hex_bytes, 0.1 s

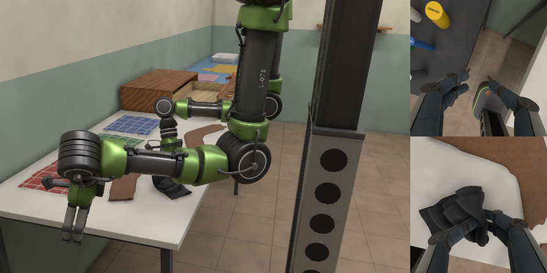R -121 587 1123, -10 98 20, -40 -22 89, 3, tips 0 -7 141, 12 12 145, -12 13 145. L -271 492 645, -21 98 -1, -3 0 100, 34, tips 0 26 145, 12 -25 147, -12 -25 147. Base. Camera 642, 1 37 93, 100 -3 0

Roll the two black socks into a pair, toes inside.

8037F47DB7497F8805FFF800800800800800800800800800800800800800800800BAE800800800800800800800800800800800800
